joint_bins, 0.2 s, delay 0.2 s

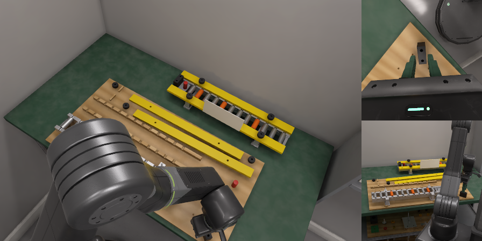R joints 78 38 100 0 42 -80, 89 -434 71, 0 0 -100, -3 100 0, 26. Torso joints 445. Base. Camera -32 -258 905, 51 -21 -84, -28 -96 6

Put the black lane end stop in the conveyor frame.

128 134 129 128 121 128 61 128 128 128 128
